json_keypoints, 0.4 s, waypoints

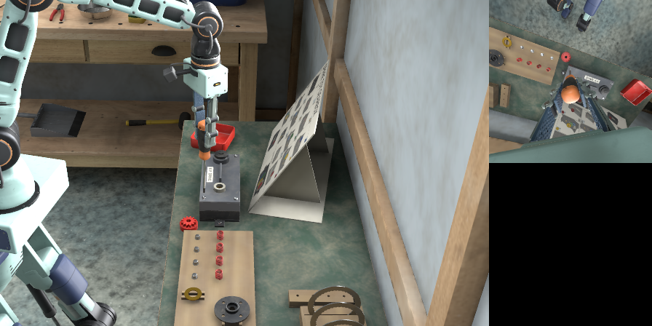R 448 202 253, -1 0 -100, -74 67 1, 32. Base. Camera 799 -1054 1051, -16 81 -56, 98 22 3
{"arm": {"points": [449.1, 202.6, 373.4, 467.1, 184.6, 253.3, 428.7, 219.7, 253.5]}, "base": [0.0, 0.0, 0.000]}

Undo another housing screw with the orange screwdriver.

{"arm": {"points": [448.5, 201.7, 360.5, 454.7, 194.6, 240.4, 439.9, 208.1, 240.5]}, "base": [-0.1, -0.2, 0.000]}
